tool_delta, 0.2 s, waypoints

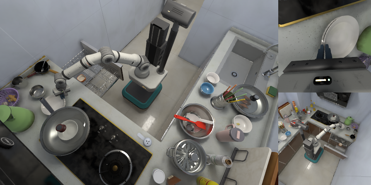R -609 1007 387, -32 91 -28, -67 -43 -61, 5. Base. Camera 1857, 3 92 40, 100 -3 0

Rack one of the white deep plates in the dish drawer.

R500500499500500500496 B500500500
